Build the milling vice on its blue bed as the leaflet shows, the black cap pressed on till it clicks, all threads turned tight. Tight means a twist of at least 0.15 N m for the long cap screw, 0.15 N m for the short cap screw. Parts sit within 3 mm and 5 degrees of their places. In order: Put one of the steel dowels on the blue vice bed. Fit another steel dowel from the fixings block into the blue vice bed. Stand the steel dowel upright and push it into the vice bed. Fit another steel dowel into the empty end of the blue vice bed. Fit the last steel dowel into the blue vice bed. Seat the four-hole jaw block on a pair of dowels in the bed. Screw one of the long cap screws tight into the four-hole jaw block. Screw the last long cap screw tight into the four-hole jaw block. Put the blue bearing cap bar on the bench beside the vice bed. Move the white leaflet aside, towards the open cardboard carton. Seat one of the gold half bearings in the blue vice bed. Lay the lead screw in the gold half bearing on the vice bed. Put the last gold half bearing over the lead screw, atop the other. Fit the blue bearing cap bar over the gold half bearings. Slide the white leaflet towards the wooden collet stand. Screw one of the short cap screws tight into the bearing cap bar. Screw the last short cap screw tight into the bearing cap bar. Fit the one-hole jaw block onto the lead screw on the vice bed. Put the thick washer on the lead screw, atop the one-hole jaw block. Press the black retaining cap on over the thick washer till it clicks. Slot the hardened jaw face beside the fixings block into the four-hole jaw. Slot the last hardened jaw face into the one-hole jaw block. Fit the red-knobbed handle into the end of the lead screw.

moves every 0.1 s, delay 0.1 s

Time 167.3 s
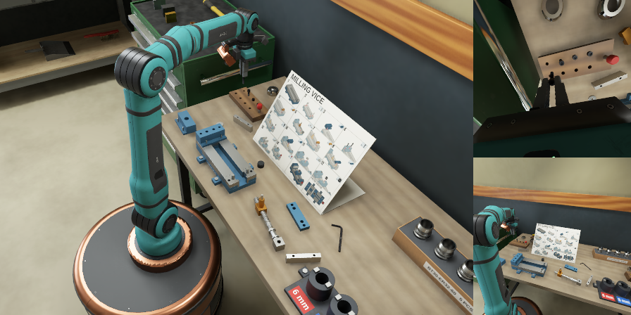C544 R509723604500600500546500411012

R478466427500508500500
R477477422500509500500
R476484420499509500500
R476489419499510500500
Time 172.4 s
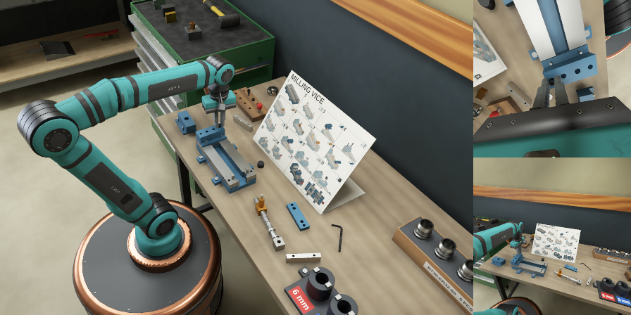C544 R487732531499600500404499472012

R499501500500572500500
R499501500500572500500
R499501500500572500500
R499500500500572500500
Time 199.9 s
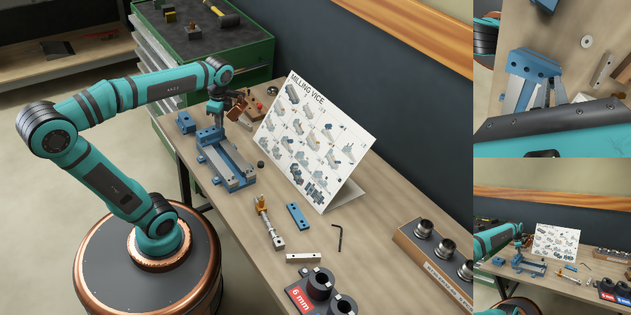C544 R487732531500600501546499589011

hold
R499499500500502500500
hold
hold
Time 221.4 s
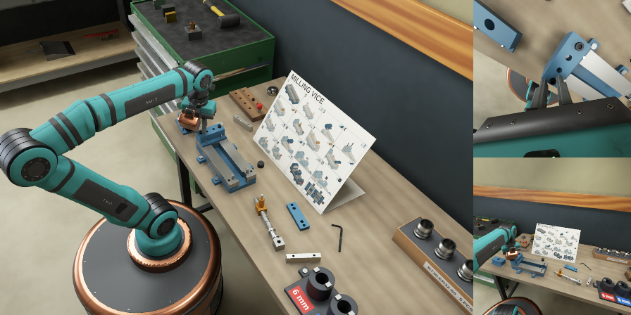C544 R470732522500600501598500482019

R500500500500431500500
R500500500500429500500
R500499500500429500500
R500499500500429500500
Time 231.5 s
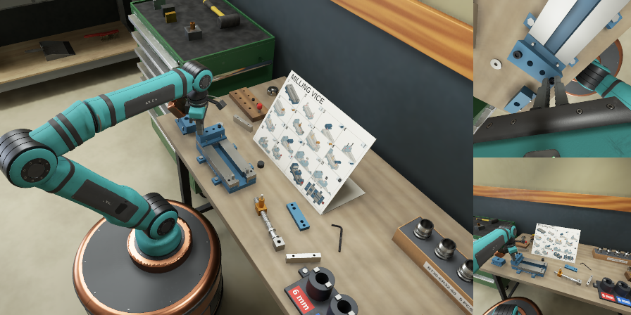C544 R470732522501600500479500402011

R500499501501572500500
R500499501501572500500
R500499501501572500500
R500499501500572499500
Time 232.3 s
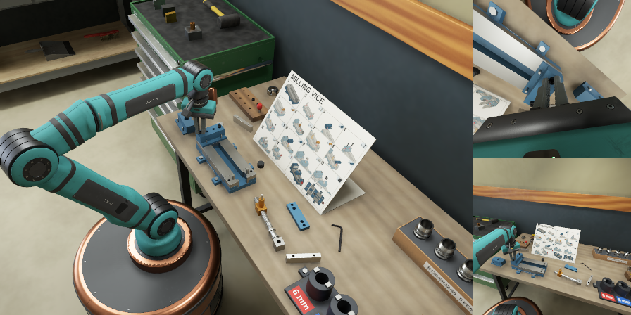C544 R470732522500600499404500528011

R500499501500571499500
R500499501500571499500
R500499501500572499500
R500499501500572500500
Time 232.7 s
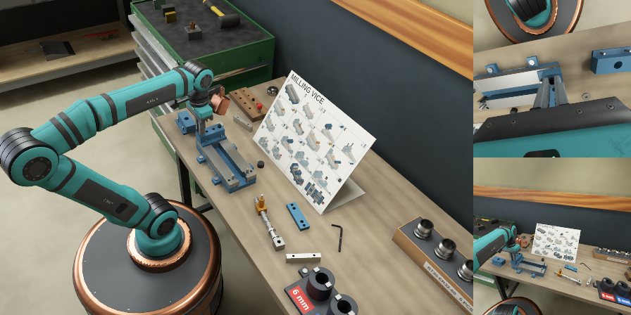C544 R470732522500600499455501589011

R500499501500572500500
R499499501500572500500
R499499501500572500500
R499499501500572500500
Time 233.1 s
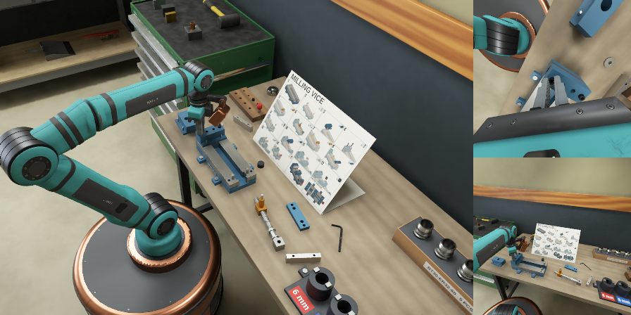C544 R470732522499600500535501593011

R499499501500572500500
R500499501500572500500
R500499501500572500500
R500499501500570500500
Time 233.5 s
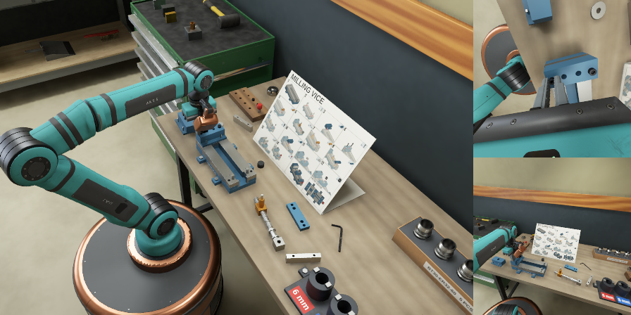C544 R470732522499600500593501537011

R500499501500553500500
R500499501500531500500
hold
hold
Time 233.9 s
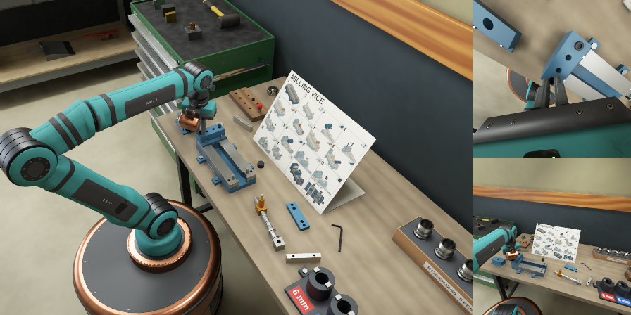C544 R470732522500600500597501474011

hold
hold
R500499501500497500510
R500499501500490500508
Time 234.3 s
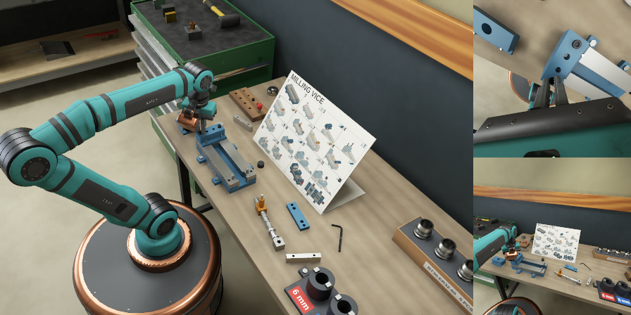C544 R470732522500600500596501471011

R499499501500471500500
R499499500500451500500
R499499500500437500500
R500500500500431500500
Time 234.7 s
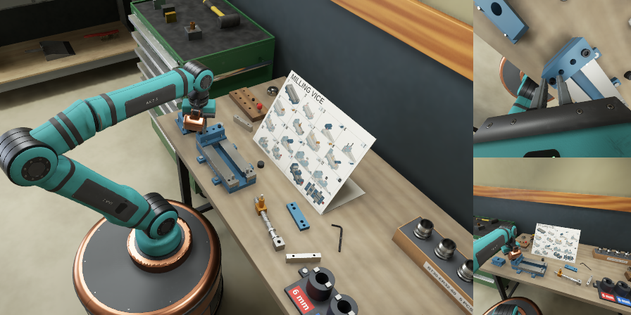C544 R470732522499600500600501506019

R500500500500429500500
R500500500500428500500
R500499500500428500500
R500499500500429500500
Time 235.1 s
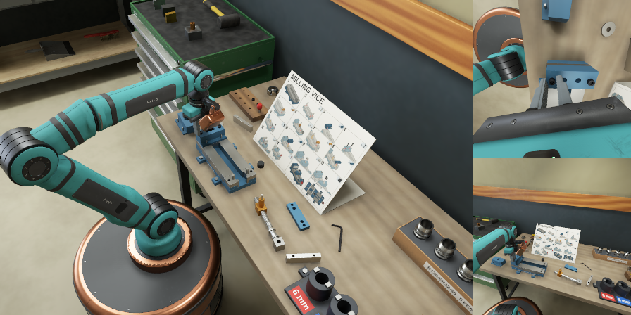C544 R470732522499600500564501577019

R500499500500429500500
R500500500500429500500
R500500500500429500500
R500500500500429500500
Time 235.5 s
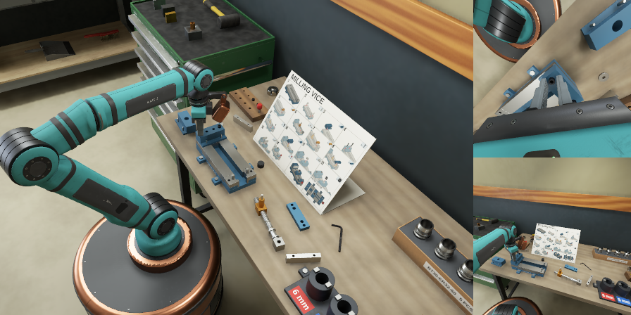C544 R470732522500600499487501599019

R500499500500428500500
R500499500500428500500
R500499500500428500500
R500499500500429501500
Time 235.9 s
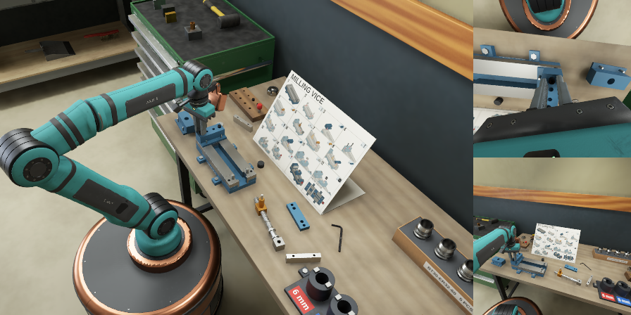C544 R470732522501600499413501549019

R500499500500429501500
R500500500500429501500
R500500500500429500500
R500500500500429500500
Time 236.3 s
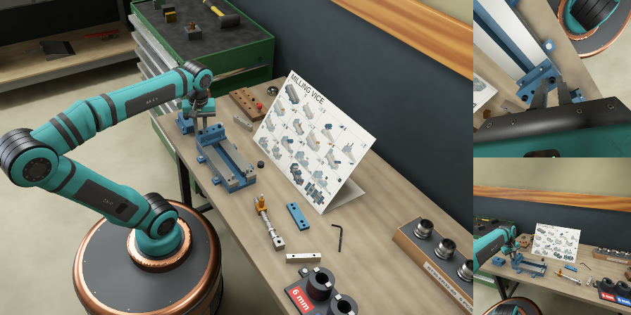C544 R470732522501600499402501480019

R500499500500429500500
R500499500500428500500
R499499500500428500500
R499499500500428501500
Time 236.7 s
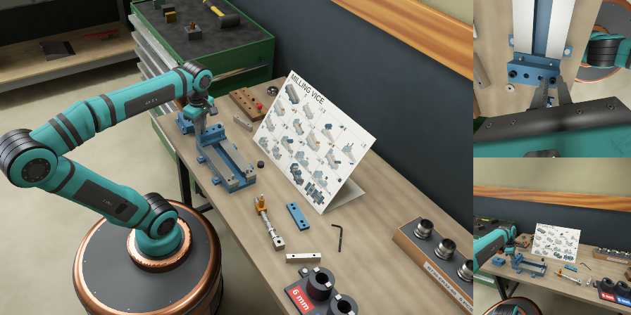C544 R470732522501600500448501414019

R499500501500430501500
R500500501500447500500
R500500501500470500500
R500499500
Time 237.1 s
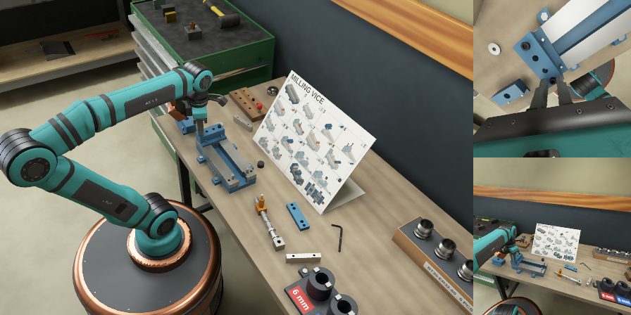C544 R470732522500600501518501402019

hold
hold
hold
R500500500500503500482
R500500500500510500500
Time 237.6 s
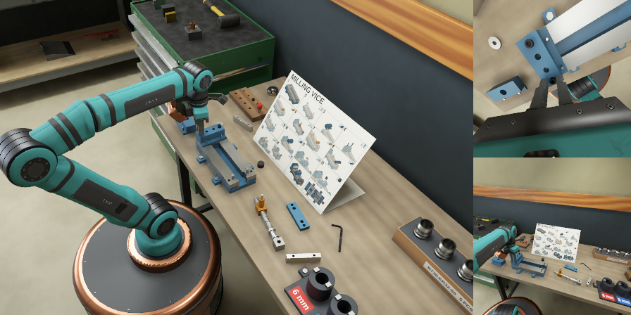C544 R470732522500600501523501403019

R500500500500528500500
R500500501500548500500
R500500501500563500500
R500500501500570500500
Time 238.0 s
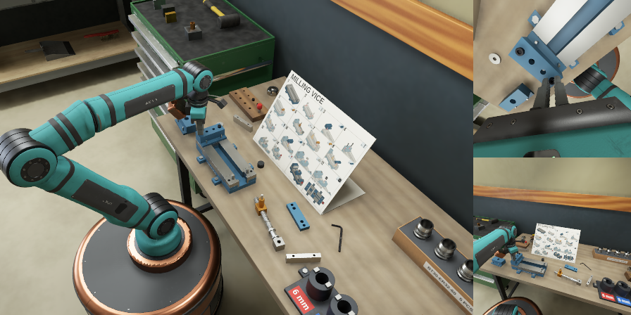C544 R470732522501600500479501402011

R500500501500571500500
R500500501500571500500
R500500501500571499500
R500500501500572499500
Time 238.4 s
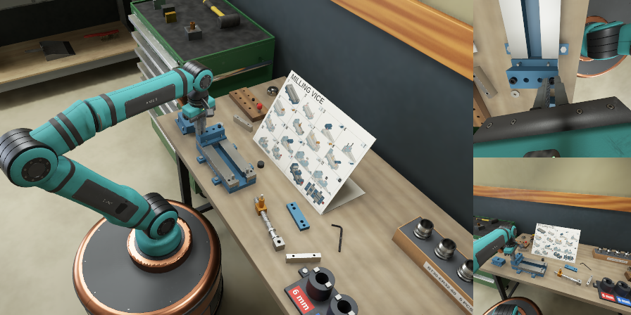C544 R470732522500600500420500440011

R500500501500572499500
R500500501501572499500
R500500501501572499500
R500500501500572499500
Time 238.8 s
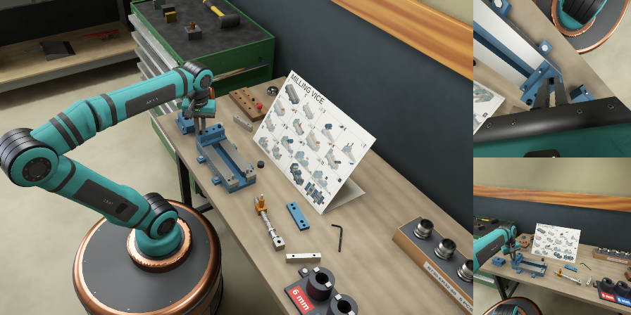C544 R470732522500600499404500527011

R500500501500572499500
R500500501500572500500
R500500501500572499500
R500500501500571499500
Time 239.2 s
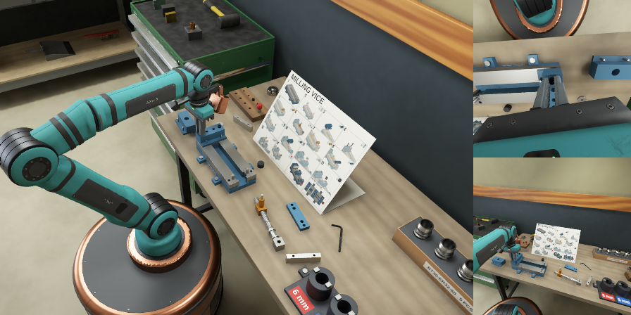C544 R470732522500600499454501589011

R500500501500571500500
R500500501500571500500
R500500501500567500500
R500500501500547500500
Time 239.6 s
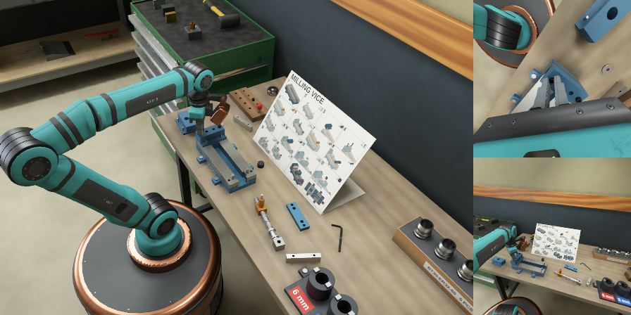C544 R470732522499600500523501597011

hold
R500500501500509500500
hold
hold
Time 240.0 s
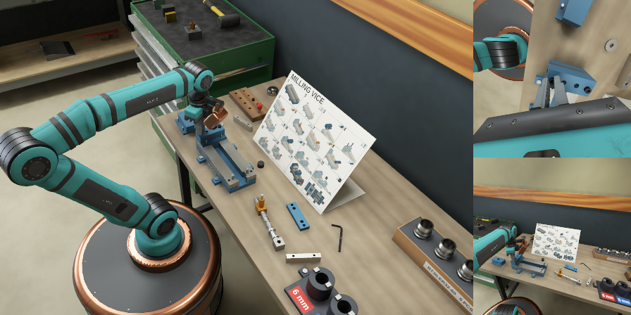C544 R470732522499600500552501585011

R500500501500504500500
R500500501500523500500
R500500500500545500500
R500500500500562500500
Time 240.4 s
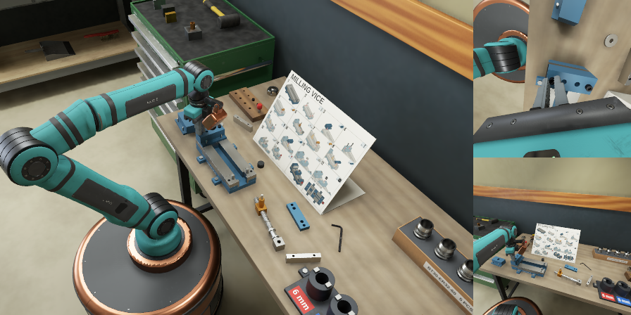C544 R470732522499600500563501578011

R500500500500568500500
R500500500500553500500
R500500500499532500500
hold
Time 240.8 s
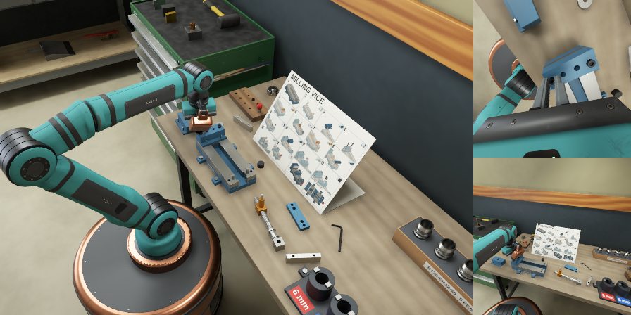C544 R470732522500600501598500521012

hold
hold
hold
R500499500500500500511
hold
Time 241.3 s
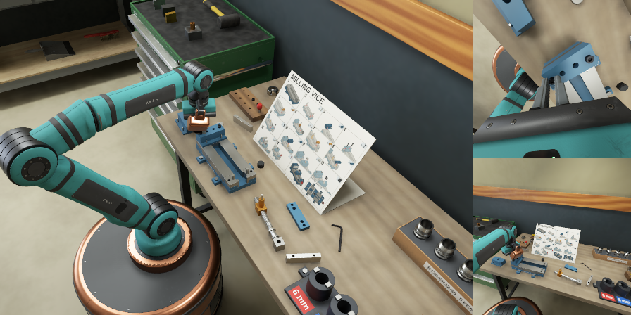C544 R470732522500600500599500515012

hold
hold
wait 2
R503493498
R507487493
